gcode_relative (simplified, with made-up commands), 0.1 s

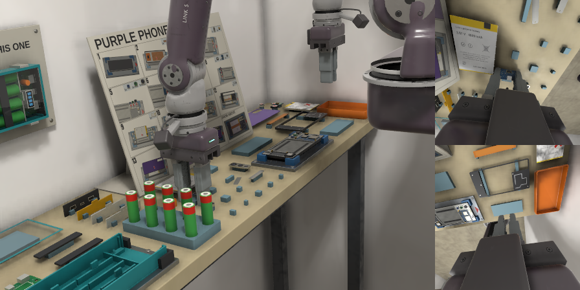R 370 -256 127, -1 0 -100, 0 -100 0, 12. L 414 248 13, 0 0 -100, -100 0 0, 31. Base. Camera -137 954 394, 54 -78 -31, -83 -55 -7

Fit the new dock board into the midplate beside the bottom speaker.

T2 G91 G1 X-0.1 Y0.0 Z6.4 A0.0 B0.0 C0.0 S23.1
